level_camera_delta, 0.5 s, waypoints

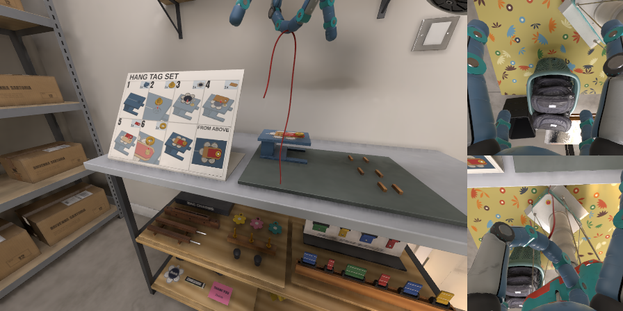R 82 -74 290, 0 100 0, 41 0 -91, 0, tips 0 -5 111, 86 0 116, 0 5 111, -87 0 116. L -363 -79 23, 0 100 0, 91 0 42, 126, tips 0 73 123, 73 0 123, 0 -73 123, -73 0 123. Base. Head -25 23. Camera 1043, 0 39 92, 100 0 0

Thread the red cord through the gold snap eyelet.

R499500501500499500500t500503498i500500500m500497498r499500500 L500500499r500500500 B515501485
